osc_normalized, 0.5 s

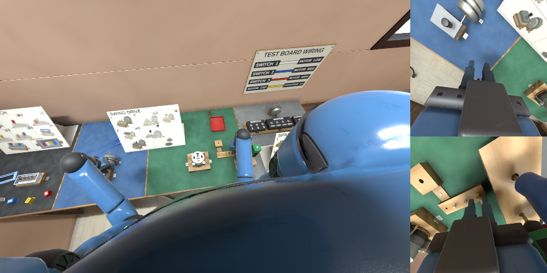R 336 -342 898, 0 0 -100, -50 -87 0, 18. L 461 354 1048, 20 5 -98, 21 -98 0, 22. Base. Camera 91 -25 1740, 45 -19 -87, -39 -92 0

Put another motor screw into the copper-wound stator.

[0.001, 0.001, -0.080, 0.000, 0.000, 0.000, 1.00, 0.000, 0.000, 0.000, 0.000, 0.000, 0.000, 0.54, 0.000, 0.000, 0.000]
